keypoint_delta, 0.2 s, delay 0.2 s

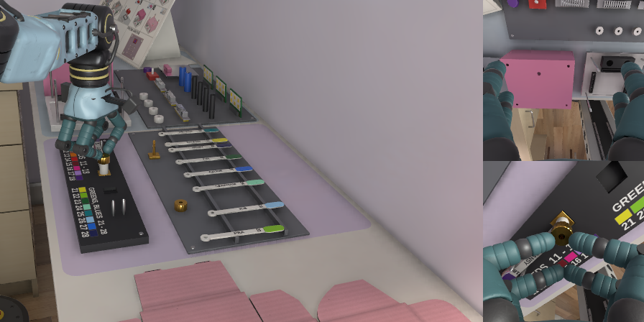R -218 401 815, 0 100 0, -39 0 -92, 11, tips 19 -15 109, 19 12 109, -19 7 109, -19 -7 109. L -259 192 1292, 0 100 0, 38 0 -92, 112, tips 19 66 131, 19 -66 131, -19 -66 131, -19 66 131. Base. Camera 1216, 3 43 90, 100 -8 0

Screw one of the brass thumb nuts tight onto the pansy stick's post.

R503500504501501487500501513t500503498i500494497m500497497r500503497 L500500500500500500500500500 B500500500
